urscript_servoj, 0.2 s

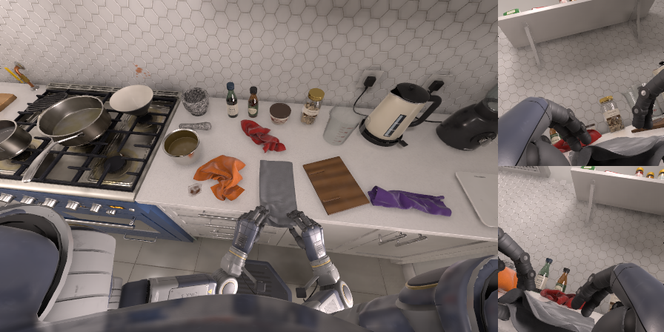R joints 66 -36 -2 82 95 -96 -118, 306 -118 447, 72 53 -46, 53 3 85, 29, tips 15 25 124, 23 70 125, 6 69 125, -10 40 66, -21 39 59. L joints -71 -22 -5 77 -121 -67 149, 310 -25 450, 76 -47 -45, -52 -2 -85, 28, tips 15 -25 124, 23 -68 125, 6 -69 125, -10 -40 66, -21 -39 59. Torso joints 724. Base. Head 6 57. Camera 100 7 1095, 54 5 -84, 10 -100 0
servoj([1.1573, -0.6199, -0.0339, 1.4244, 1.6532, -1.6694, -2.0677]) # right
rq_move(177) # right
set_thumb([0.015, 0.025, 0.124]) # right
set_index([0.023, 0.070, 0.125]) # right
set_middle([0.006, 0.069, 0.125]) # right
set_ring([-0.010, 0.040, 0.066]) # right
set_little([-0.021, 0.039, 0.059]) # right
servoj([-1.2337, -0.3832, -0.0851, 1.3511, -2.1143, -1.1770, 2.5936]) # left
rq_move(181) # left
set_thumb([0.015, -0.025, 0.124]) # left
set_index([0.023, -0.068, 0.125]) # left
set_middle([0.006, -0.069, 0.125]) # left
set_ring([-0.010, -0.040, 0.066]) # left
set_little([-0.021, -0.039, 0.059]) # left
set_torso([0.724])
set_base([0.000, 0.000, 0.0000])
set_head([0.0981, 0.9994])

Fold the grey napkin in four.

servoj([1.1567, -0.6208, -0.0328, 1.4237, 1.6527, -1.6694, -2.0699]) # right
rq_move(181) # right
set_thumb([0.015, 0.028, 0.124]) # right
set_index([0.023, 0.069, 0.125]) # right
set_middle([0.006, 0.068, 0.125]) # right
set_little([-0.022, 0.039, 0.059]) # right
servoj([-1.2328, -0.3864, -0.0820, 1.3606, -2.1118, -1.1694, 2.5909]) # left
rq_move(189) # left
set_thumb([0.015, -0.027, 0.124]) # left
set_index([0.023, -0.066, 0.126]) # left
set_middle([0.006, -0.066, 0.125]) # left
set_little([-0.021, -0.039, 0.060]) # left
set_base([0.000, 0.000, 0.0002])
